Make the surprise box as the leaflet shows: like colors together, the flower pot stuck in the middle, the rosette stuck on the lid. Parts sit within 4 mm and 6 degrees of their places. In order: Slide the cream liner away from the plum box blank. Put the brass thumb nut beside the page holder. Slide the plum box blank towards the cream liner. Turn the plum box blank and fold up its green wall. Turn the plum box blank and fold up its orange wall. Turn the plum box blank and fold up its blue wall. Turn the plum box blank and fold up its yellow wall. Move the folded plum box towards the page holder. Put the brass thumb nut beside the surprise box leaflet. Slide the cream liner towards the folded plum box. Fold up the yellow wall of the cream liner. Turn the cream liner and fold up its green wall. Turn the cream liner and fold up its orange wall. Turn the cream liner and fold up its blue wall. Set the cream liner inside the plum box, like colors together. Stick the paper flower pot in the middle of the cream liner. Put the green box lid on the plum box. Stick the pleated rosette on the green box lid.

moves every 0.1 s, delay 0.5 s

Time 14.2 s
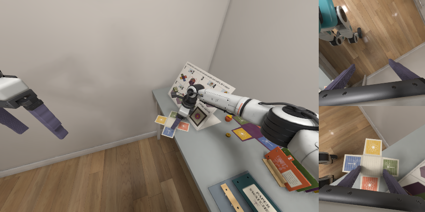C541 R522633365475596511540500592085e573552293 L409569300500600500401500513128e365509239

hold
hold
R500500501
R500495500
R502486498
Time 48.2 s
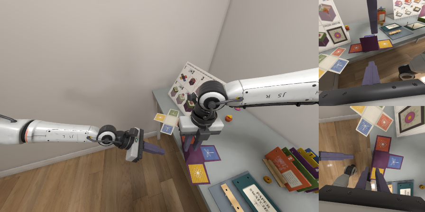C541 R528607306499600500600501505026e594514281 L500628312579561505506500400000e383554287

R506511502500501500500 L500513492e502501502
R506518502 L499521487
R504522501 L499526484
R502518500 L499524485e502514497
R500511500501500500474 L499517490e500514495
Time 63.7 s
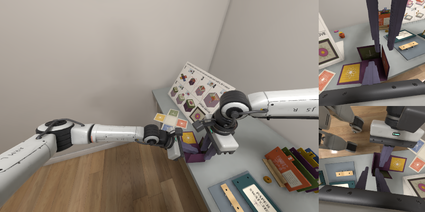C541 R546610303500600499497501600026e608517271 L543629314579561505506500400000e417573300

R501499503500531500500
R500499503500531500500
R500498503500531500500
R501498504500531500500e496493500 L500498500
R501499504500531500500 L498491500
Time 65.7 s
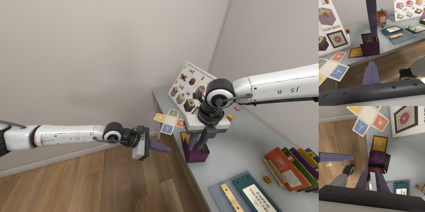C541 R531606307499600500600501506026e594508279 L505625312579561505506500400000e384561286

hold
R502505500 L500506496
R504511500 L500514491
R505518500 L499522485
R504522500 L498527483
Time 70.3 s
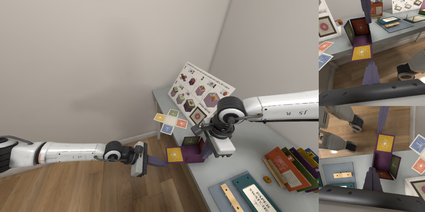C541 R546617303500600498494502600000e606518274 L508641304579561504506499400000e387571284

L520477501
L524481502
L526487504
L527493506
L527498507
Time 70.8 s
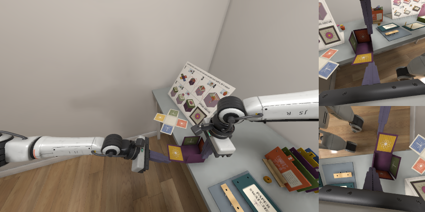C541 R546617303500600498494502600000e606517274 L511627304579561505506500400000e387568286

L526501507e525505513
L526506507
L525510507
L520512509
L515511512
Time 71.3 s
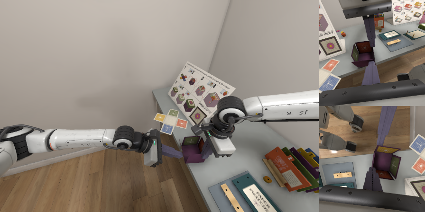C541 R546617303500600498494502600000e606517274 L526619306579561504506499400000e399571293

L513511513
R500500500500500500518 L513510511
L511510506
L507509502
L503505500
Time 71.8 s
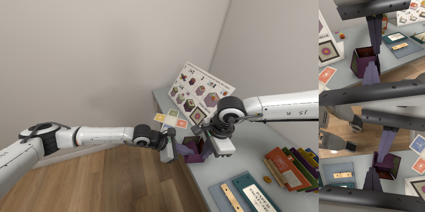C541 R546617303500600498494502600000e606518274 L537624310579561504506499400000e411574298

R500497500
R500489500
R500481500500501500508
R500477500500504500500
R500476501500509500500
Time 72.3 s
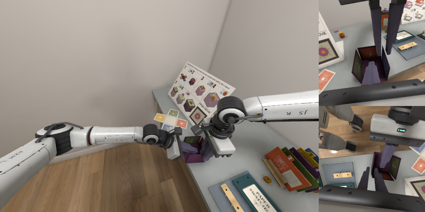C541 R546617303501600498494502600018e606517274 L543629314579561505506499400000e416576299

R500483502500519500500e500489495
R501492503500527500500e498491497
R501497504500530500500e498494499
R500498503500531500500e499495499
R500498503500531500500
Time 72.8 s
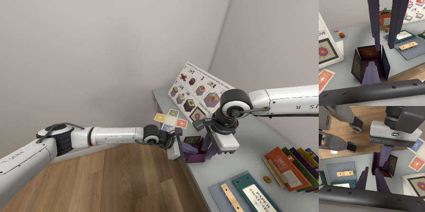C541 R546609303500600499499501600026e607513271 L543629314579561505506500400000e416576298

R501499503500531500500
R501499503500531500500
R500499503500531500500e497493499 L500499500
R500499503500531500500 L497491500
R500498503500531500500 L493483500
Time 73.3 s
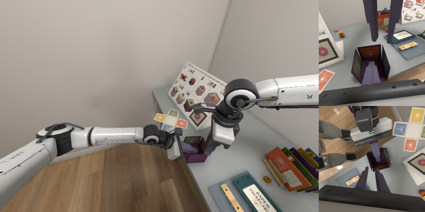C541 R546605305500600499549501587026e606510270 L543629314579561505506500400000e416576298

R500498503500530500500 L485479499
R500499503500528500500 L476479499e476484499
R500499502500521500500 L466484498e467483494
R499500501500513500500 L460491497e463485488
R492501500500506500500 L461500497e465490484
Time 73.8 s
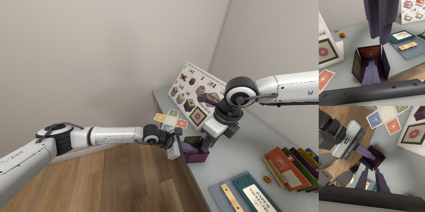C541 R546604307499600499589501545026e605507269 L542626314579561505506500400000e415575299

R482503499 L463508498e469492483
R470506498 L460513497e468492480
R462507498 L456515497e467491476
R466506498 L459517497
R476505498 L467519498
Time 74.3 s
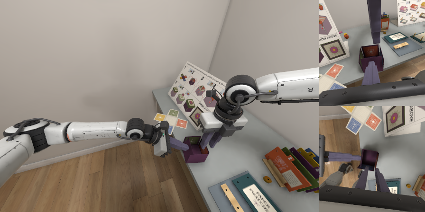C541 R546604308498600500600502507026e603505270 L525618313579561505507500400000e397567294

R488503499 L481514498
hold
hold
hold
R502505501501501500500
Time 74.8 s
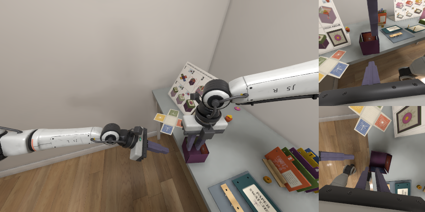C541 R530607307499600499600501506026e591505279 L503626312579561505507500400000e382564282

R504511501
R504518501
R503521501
R502518500
R500511500e496503503
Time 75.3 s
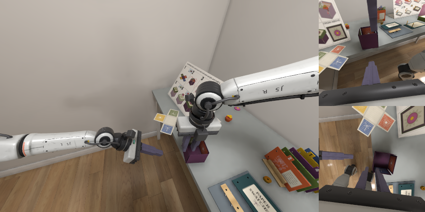C541 R528608307499600500600501506026e590506280 L500629311579561505506500400000e381564281

R500505500e497500501
Re499499500
hold
R500500500500500500474
hold
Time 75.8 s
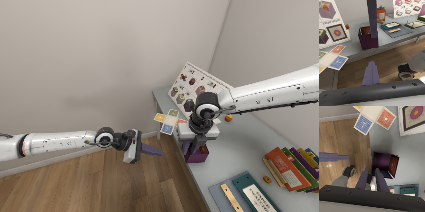C541 R529617307498600500600501505026e589510282 L500629311579561505506500400000e381564281

hold
hold
hold
hold
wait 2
R500495500
